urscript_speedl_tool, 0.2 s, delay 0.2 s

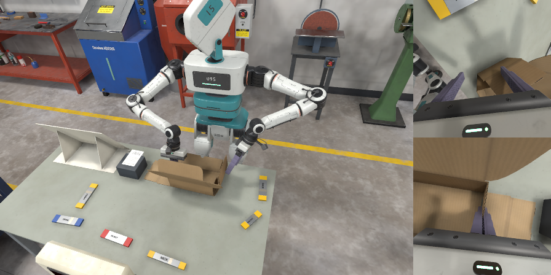R -243 1051 876, -8 96 -28, -95 0 30, 2. L 63 997 874, -47 86 -20, -38 -40 -83, 110. Base. Camera 1869, -5 67 74, 100 7 0

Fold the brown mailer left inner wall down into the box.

speedl(in_tool([0.000, 0.000, 0.000, 0.00, 0.00, 0.00]), a=5) # right
rq_move(255) # right
speedl(in_tool([-0.086, 0.040, 0.018, -0.12, 0.09, 0.02]), a=5) # left
rq_move(37) # left
set_base([0.000, 0.000, 0.00])
